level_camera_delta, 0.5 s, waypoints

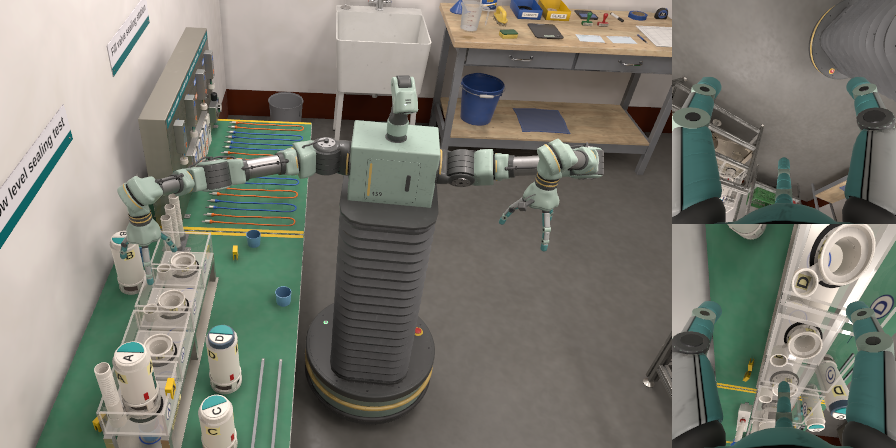R -483 1192 1275, 0 100 0, 97 0 -26, 142, tips 0 -82 147, 70 41 147, -71 41 147. L 604 1058 1321, 0 100 0, -94 0 35, 142, tips 0 82 147, 71 -41 147, -71 -41 147. Base. Camera 1447, 3 63 78, 100 -5 0

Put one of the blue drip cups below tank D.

R500500500t500500501i500500500m500500500 L501500500 B503501409
